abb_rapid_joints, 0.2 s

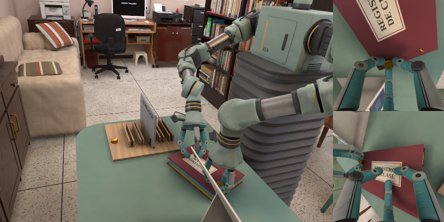R joints 62 5 -88 80 -130 49 -14, 504 193 53, 17 65 -74, -18 -72 -67, 30, tips 0 -23 146, 20 11 147, -20 11 147. L joints 88 52 -117 94 -114 73 -130, 487 340 47, 0 0 -100, -89 -45 0, 19, tips 0 18 146, 15 -9 146, -16 -8 146. Torso joints 436. Base. Camera 850 802 567, -31 -83 -46, -95 32 7
T_ROB_R: MoveAbsJ [62.2,5.4,-88.2,79.7,-129.7,48.8,-13.6], vmax, fine, tool0;
T_ROB_R: g_MoveTo 30.1;
T_ROB_R: Set_thumb [0.0,-23.1,146.5];
T_ROB_R: Set_index [19.8,11.5,146.6];
T_ROB_R: Set_middle [-20.1,11.4,146.6];
T_ROB_L: MoveAbsJ [87.9,51.6,-116.6,94.4,-114.4,73.1,-129.6], vmax, fine, tool0;
T_ROB_L: g_MoveTo 19.4;
T_ROB_L: Set_thumb [0.0,17.8,146.0];
T_ROB_L: Set_index [15.1,-8.9,145.7];
T_ROB_L: Set_middle [-15.6,-8.4,145.6];
Set_torso [435.6];
Set_base [0.0,0.0,0.0];

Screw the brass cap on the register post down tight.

T_ROB_R: MoveAbsJ [61.8,5.2,-88.5,79.0,-129.8,48.7,-13.7], vmax, fine, tool0;
T_ROB_R: g_MoveTo 42.5;
T_ROB_R: Set_thumb [0.0,-23.2,146.4];
T_ROB_R: Set_index [23.5,17.6,148.6];
T_ROB_R: Set_middle [-28.1,21.4,149.6];
T_ROB_L: MoveAbsJ [89.1,51.3,-118.4,94.2,-113.2,71.8,-145.5], vmax, fine, tool0;
T_ROB_L: g_MoveTo 4.7;
T_ROB_L: Set_thumb [0.0,11.0,142.8];
T_ROB_L: Set_index [5.0,-2.0,140.3];
T_ROB_L: Set_middle [-3.6,-3.5,139.6];
